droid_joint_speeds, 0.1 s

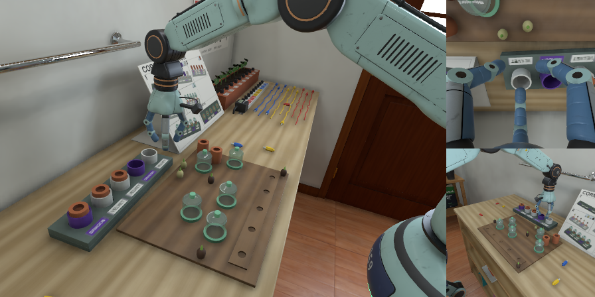R joints 11 54 58 2 61 -72, 632 -130 109, 0 0 -100, 50 87 0, 48, tips 0 -32 147, 28 16 147, -28 16 147. Torso joints 292. Base. Camera 279 454 481, 26 -83 -49, -93 -35 11

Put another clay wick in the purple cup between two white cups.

[0.34, -0.05, 0.09, 0.03, -0.01, -0.19, 0.66, 0.000, 0.000, 0.000, 0.000, 0.000, 0.000, 0.000, 0.000, 0.000, 0.000, 0.000, 0.000, 0.00]
